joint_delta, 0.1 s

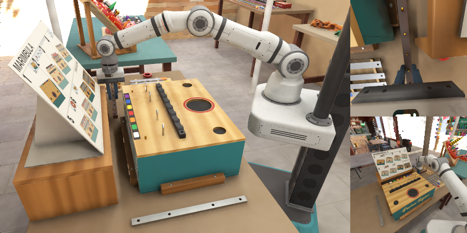R joints -19 63 49 0 68 -105, 752 242 70, 0 0 -100, 83 56 0, 17. Torso joints 415. Base. Camera 153 1104 609, 28 -80 -53, -94 -34 1

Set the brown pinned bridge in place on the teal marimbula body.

R494438528500536506483
